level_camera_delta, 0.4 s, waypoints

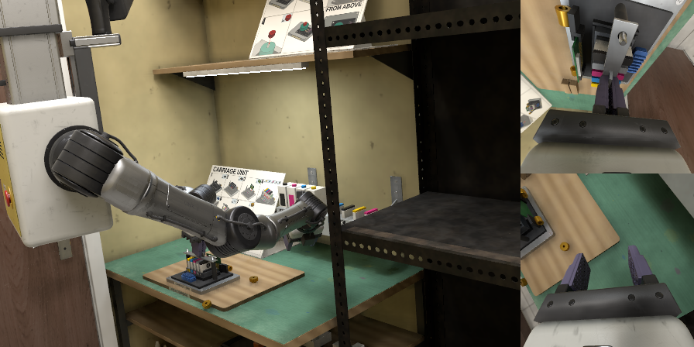R 57 542 1670, -19 71 68, 96 0 28, 62. L -248 568 1755, -17 97 19, -75 0 -67, 3. Base. Camera 678, -2 20 98, 99 10 0

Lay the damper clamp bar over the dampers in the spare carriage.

R500500500 L500505500500500500513 B500500500
